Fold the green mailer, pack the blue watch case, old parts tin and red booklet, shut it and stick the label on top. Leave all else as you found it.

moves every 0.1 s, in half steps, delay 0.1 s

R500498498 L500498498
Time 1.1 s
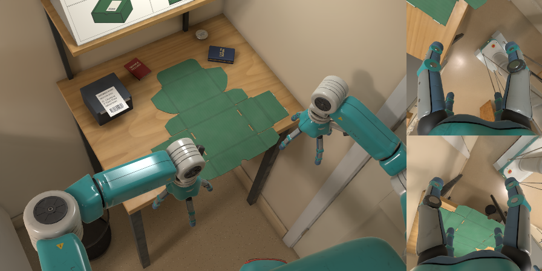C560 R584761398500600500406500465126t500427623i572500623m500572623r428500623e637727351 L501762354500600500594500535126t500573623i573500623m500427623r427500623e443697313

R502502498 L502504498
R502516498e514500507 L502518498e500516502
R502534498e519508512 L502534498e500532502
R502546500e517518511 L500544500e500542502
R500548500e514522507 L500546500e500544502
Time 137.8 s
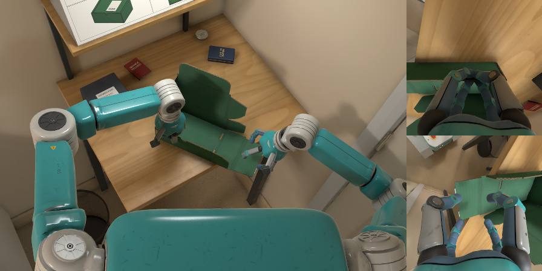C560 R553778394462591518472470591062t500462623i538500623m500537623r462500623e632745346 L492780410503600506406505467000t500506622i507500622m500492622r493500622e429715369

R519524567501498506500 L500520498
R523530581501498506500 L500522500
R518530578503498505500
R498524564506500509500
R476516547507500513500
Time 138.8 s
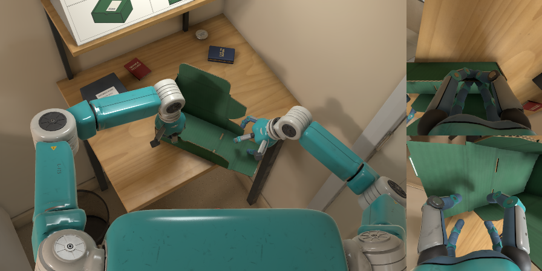C560 R546786409455586526473460588062t500462623i538500623m500538623r462500623e625749348 L492780410503600506406505467000t500506622i507500622m500492622r493500622e429715369

R460498470504502470500
R455500490498504466500m500499499
R453504509492504465500m500498499
R450504524487504470500
R447504530486504474500
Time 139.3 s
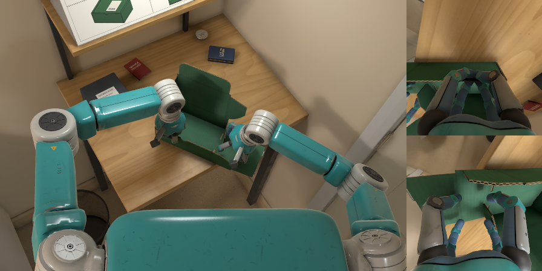C560 R535787407483596524466471590061t500462623i538500623m500536623r462500623e607746360 L492780410503600506406505467000t500506622i507500622m500492622r493500622e429715369

R457504526489504480500
R475500516493502489500
R513498495501498506500m500502501
R548494475509496521500m500503501
R566492465513496528500
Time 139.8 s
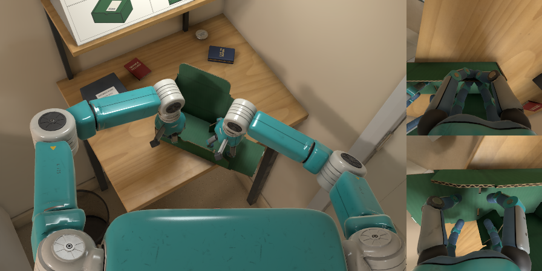C560 R533787407485596522466474590062t500462623i538500623m500537623r462500623e605745361 L492780410503600506406505467000t500506622i507500622m500492622r493500622e429715369

R558490464513496530500m500501500
R534492478508496519500
hold
L500522498
hold
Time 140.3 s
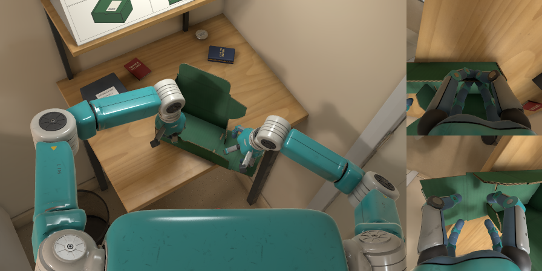C560 R541785402471592528468464587063t500462623i538500623m500538623r462500623e619749353 L492780410503600506406505467000t500506622i507500622m500492622r493500622e429715369

hold
hold
R501500504
R501502504
hold
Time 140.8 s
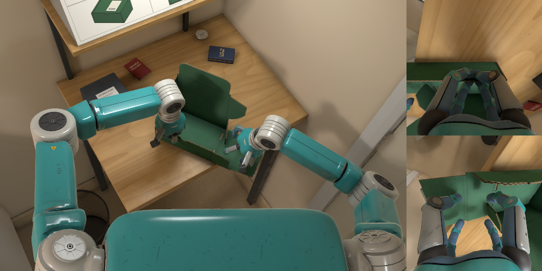C560 R541786403471592527468464587063t500462623i538500623m500538623r462500623e618749353 L492780410503600506406505467000t500506622i507500622m500492622r493500622e429715369

hold
hold
R528500477490500510500
R550500450482500519500
R533500429483500516500
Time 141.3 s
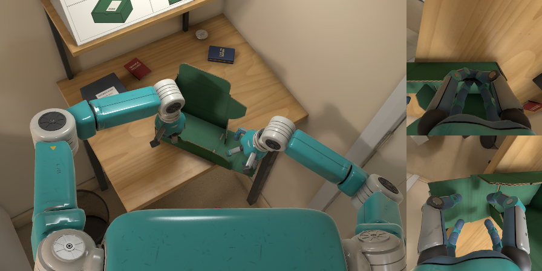C560 R548786395464591520471468590063t500462623i538500623m500538623r462500623e625750347 L492780410503600506406505467000t500506622i507500622m500492622r493500622e429715369

R494498428492500508500
R461500456497498503500
R449502491
R458502524498500498500
R475502543497500495500 L500522498
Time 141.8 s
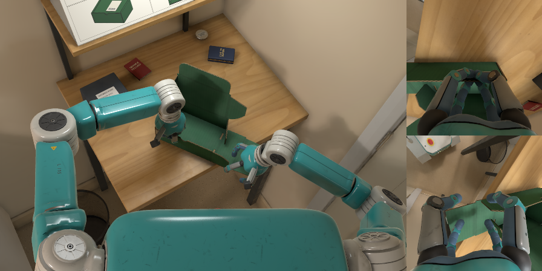C560 R539786389462591517471471591063t500462623i538500623m500538623r462500623e622753346 L492780410503600506406505467000t500506622i507500622m500492622r493500622e429715369

R494500557496500491500
R506500562495500487500
R495502561492500481500
R476504559488502476500
R460506548488502476500
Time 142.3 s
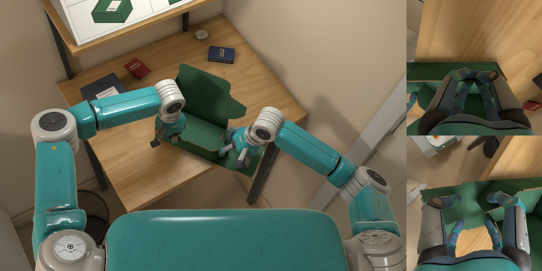C560 R536787404476596511467482593062t500462623i538500623m500538623r462500623e609746359 L492780410503600506406505467000t500506622i507500622m500492622r493500622e429715369

R449504536492500481500
R452502525495500487500
R467502516498500492500i501500501
R502500502503500503500
R538494485507500515500i502500501
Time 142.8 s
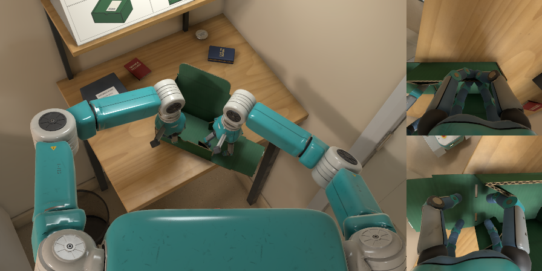C560 R528788409484599507466488593062t500462623i537500623m500538623r462500623e597742365 L492780410503600506406505467000t500506622i507500622m500492622r493500622e429715369

R568492472511500522500
R575492469512500526500i501500500e615526445
R550494478506500519500
hold
R500500502500500500500
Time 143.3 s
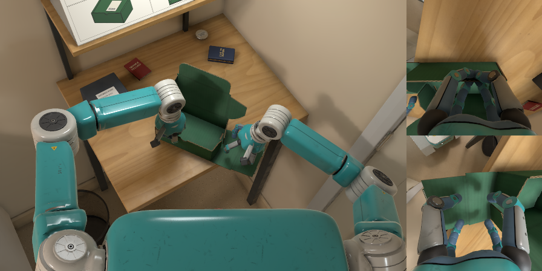C560 R541786403468594514469476592062t500462623i538500624m500538623r462500623e617747355 L492780410503600506406505467000t500506622i507500622m500492622r493500622e429715369

hold
hold
hold
R521500491506500515500
R545502480511500528500
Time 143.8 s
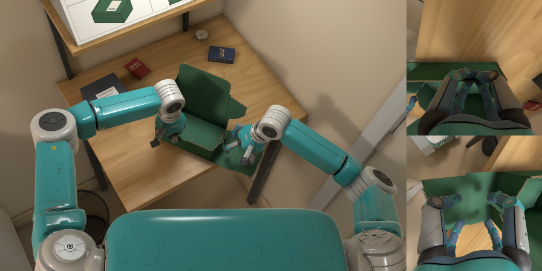C560 R543787403465592516470473591062t500462623i538500624m500538623r462500623e620748353 L492780410503600506406505467000t500506622i507500622m500492622r493500622e429715369

R558504475514500534500i499500499
R554502475516500533500
R552502476516500533500
R552504476516500533500
R550508476516498533500
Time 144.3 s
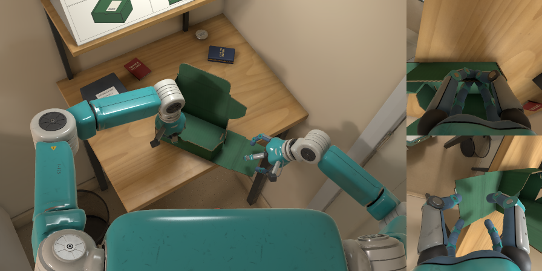C560 R557787396439574528482453586062t500462623i537500623m500538623r462500623e640752329 L492780410503600506406505467000t500506622i507500622m500492622r493500622e429715369

R547514479514498534500
R539528483514500534500
R532540489516500533500
R525550492516500533500
R515556494515502531500
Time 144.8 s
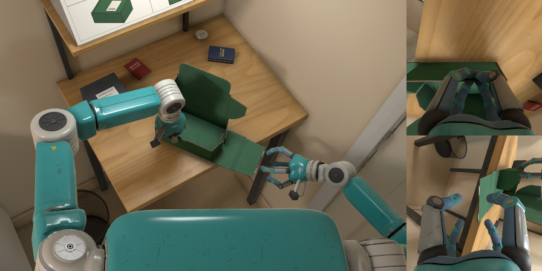C560 R566795392419547536498438578062t500462623i537500623m500538623r462500623e643757310 L492780410503600506406505467000t500506622i507500622m500492622r493500622e429715369

R495558503513502528500
R474554512511500522500
R457526520
R454494523
R467460518500500500500
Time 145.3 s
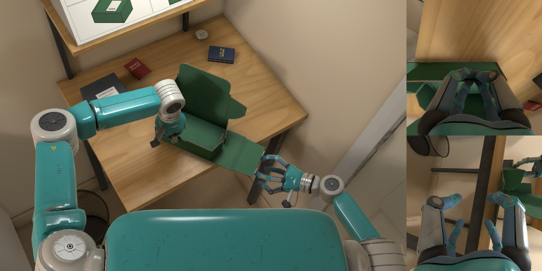C560 R560804395414531539509433573062t500462623i537500623m500538623r462500623e630767308 L492780410503600506406505467000t500506622i507500622m500492622r493500622e429715369

R481438508
R485432507
R480432511i501500500
R471436515
R463442519i501500501
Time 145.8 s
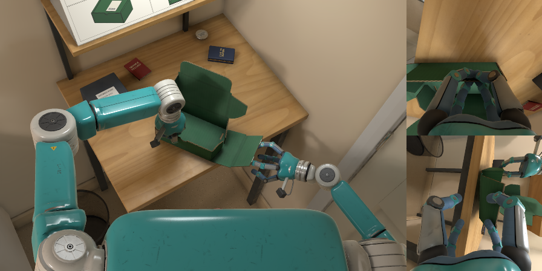C560 R554787397414531540509433574062t500462623i537500623m500537623r462500623e635763313 L492780410503600506406505467000t500506622i507500622m500492622r493500622e429715369

R454450525
R447458528m500501500
R441470528i503500500
R439480530
R442494532
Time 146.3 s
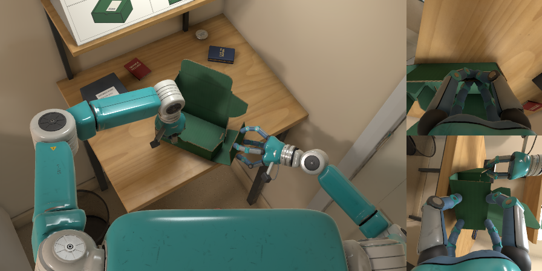C560 R540777404414531540510433573062t500463623i537500623m500538623r462500623e630762325 L492780410503600507406505467001t500506622i507500622m500492622r493500622e429715369

R444504531
R453514527i500500501
R466520522i499500500
R483524514t500498501
R495524505
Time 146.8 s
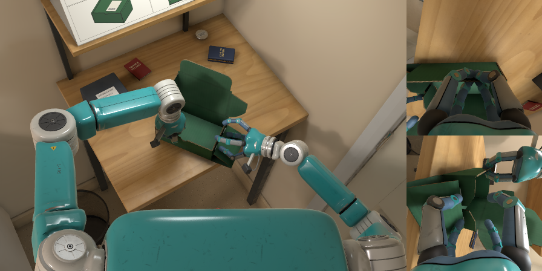C560 R529781409413531539509433574062t500463623i538500623m500538623r462500623e621763332 L492780410503600507406505467000t500506622i507500622m500492622r493500622e429715369

R500518502
Rt500498500
hold
hold
Rt500497500 L500522498
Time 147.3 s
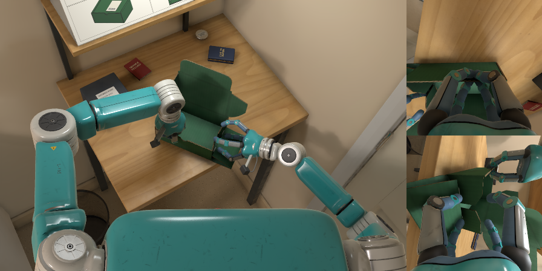C560 R529783410413531539510433573062t500463623i538500623m500538623r463500623e620764332 L492780410503600507406505467000t500506622i507500622m500492622r493500622e429715369

R500506500
R500512500
R500514502
R502514502
R500514500r498500500
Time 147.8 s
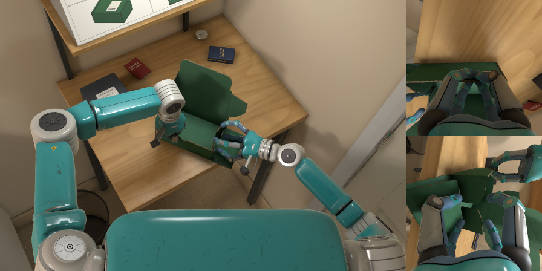C560 R529784410413530540510432573062t500463623i538500623m500538623r464500623e620764331 L492780410503600507406505467000t500506622i507500622m500492622r493500622e429715369

R500516500t500496501r497500500 L500524498
Rr496500500
Rr495500500
Rr494500501
hold
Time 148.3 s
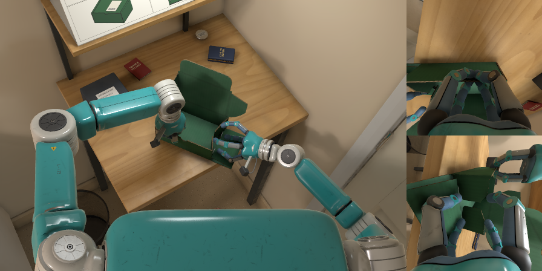C560 R529785410414531540510432573062t500462623i538500623m500538623r465500623e619765331 L492780410503600507406505467000t500506622i507500622m500492622r493500622e429715369

R500508500r493500501
R500496500494498493500r493500500
R498484500488498484500r492500500
R497478503484498477500
R493478506485500471500t500501500r501500500
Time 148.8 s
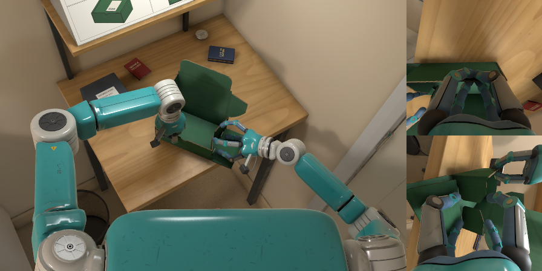C560 R529783409417542536502437577065t500459624i538500623m500538623r458500623e621761336 L492780410503600507406505467000t500506622i507500622m500492622r493500622e429715369

R491484506484500467500t500502499r503500500
R491488506484500467500t500503499r504500500
R491488506484500467500
R491490506484500467500t500501500
R494490508484500467500
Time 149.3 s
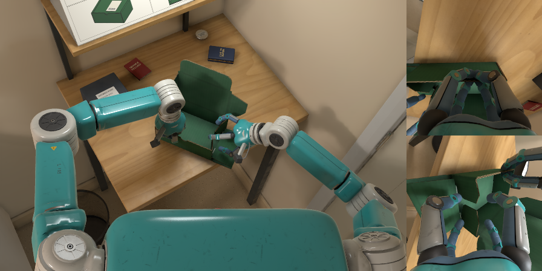C560 R527780410437572527483452586063t500462623i538500623m500538623r462500623e617752350 L492780410503600507406505467000t500506622i507500622m500492622r493500622e429715369

R493490506484500467500
R493490506484498467500
R493492506484498467500
R493492506486500464500
R491492506486500464500
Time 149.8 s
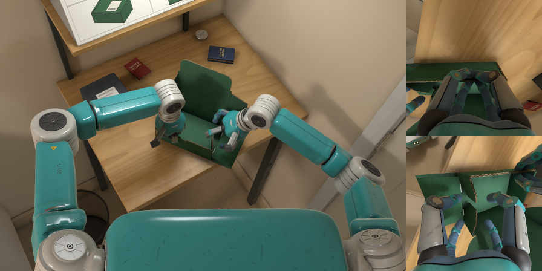C560 R526778411460590517471470591062t500462623i538500623m500538623r462500623e607742363 L492780410503600507406505467000t500506622i507500622m500492622r493500622e429715369

R493492506484500467500
R493492506485500469500
R495494503491500479500
R498496502496500493500
hold
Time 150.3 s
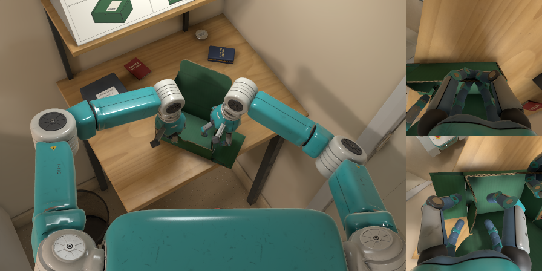C560 R525777411481598508466486593062t500462623i538500623m500538623r462500623e596734369 L492780410503600506406505467000t500506622i507500622m500492622r493500622e429715369

hold
R497508505507498511500
R493516506511498520500
R490516509508500519500
R484510512505500513500
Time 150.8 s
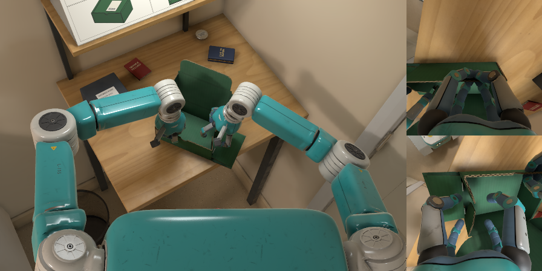C560 R523780412471595512467478592062t500462623i538500623m500538623r462500623e599738367 L492780410503600507406505467000t500506622i507500622m500492622r493500622e429715369

R478504511
R478500511
R485498507
hold
R498500502
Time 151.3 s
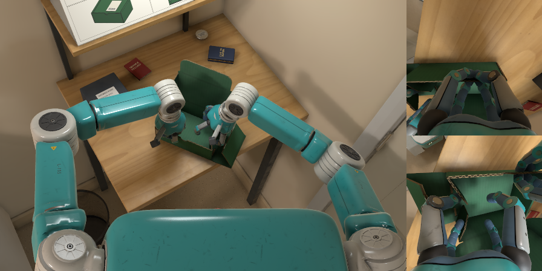C560 R519780414469594513468476592063t500462623i538500623m500538623r462500623e596738367 L492780410503600507406505467000t500506622i507500622m500492622r493500622e429715369

hold
hold
hold
Rr501500500
hold
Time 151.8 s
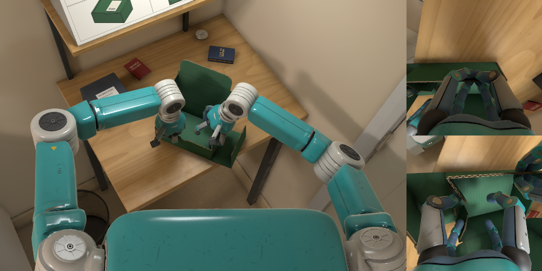C560 R519780414469594513468476592063t500462623i538500623m500538623r462500623e596738367 L492780410503600507406505467000t500506622i507500622m500492622r493500622e429715369

R502494502
R509476496500500502500
R520454487503500505500
R531440473507500515500r501500500
R540442460510500524500
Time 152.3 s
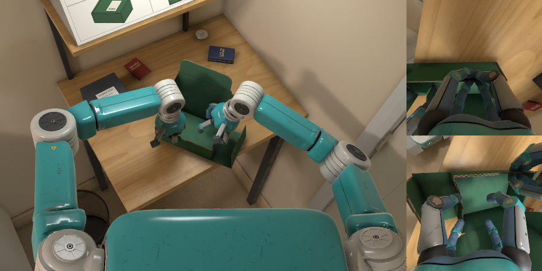C560 R523771411463592516469471591063t500462623i538500623m500538623r462500623e603738366 L492780410503600506406505467000t500506622i507500622m500492622r493500622e429715369

R558466450511500530500r499500500
R572490445514500534500r499500500
R573506444514500536500
R568516446514498536500
R556528450514498534500
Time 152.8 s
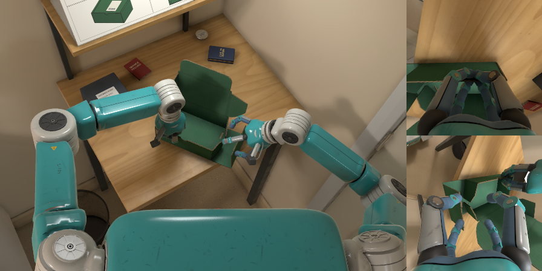C560 R541769395435571528482450585063t500462623i538500623m500538623r462500623e631749343 L492780410503600506406505467000t500506622i507500622m500492622r493500622e429715369

R549536456516500533500
R539542464516500535500
R526550471514500536500
R509558484514500536500
R492564494514500534500
